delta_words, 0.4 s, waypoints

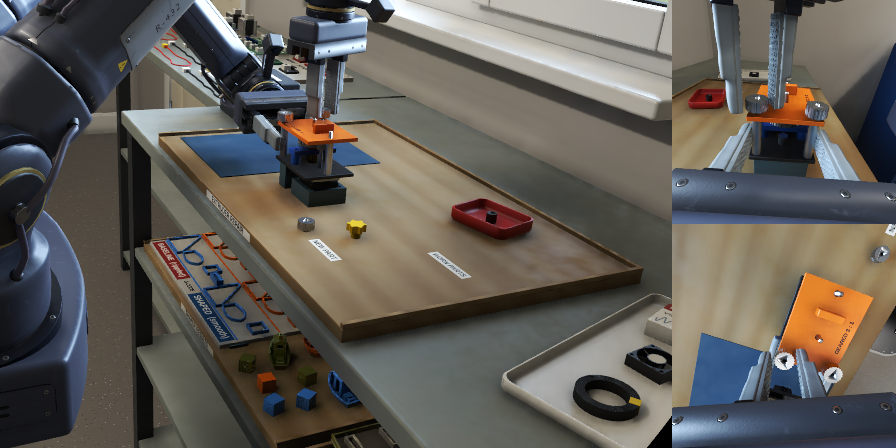R 5 280 1081, 0 100 0, -63 0 -78, 26. L -22 325 1070, 45 13 -88, -89 0 -46, 65. Camera 405, 3 39 92, 100 -8 0

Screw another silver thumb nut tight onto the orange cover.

R near 1 ccw 56 L down 1 tipaway 0 close 10
